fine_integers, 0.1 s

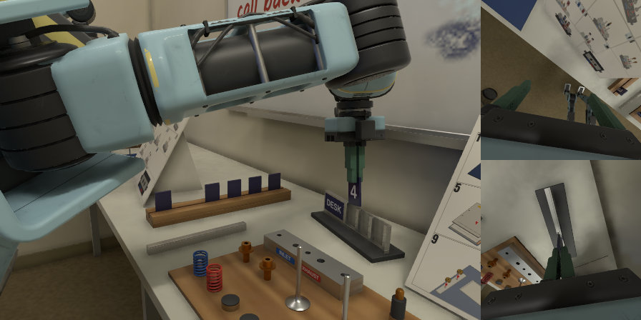R 610 -388 128, -9 -10 -99, 77 -63 -1, 4. L 491 323 293, 0 0 -100, 0 -100 0, 110. Base. Camera -89 -581 322, 80 55 -23, 56 -83 0
60977,-38827,12751,27853,13201,-1965,378,49060,32310,29347,-31413,-20,-6,11000,0,0,0

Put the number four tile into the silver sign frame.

61073,-38854,12551,27847,13205,-1962,5,49051,32307,29350,-31414,-20,-6,11000,4,-2,0
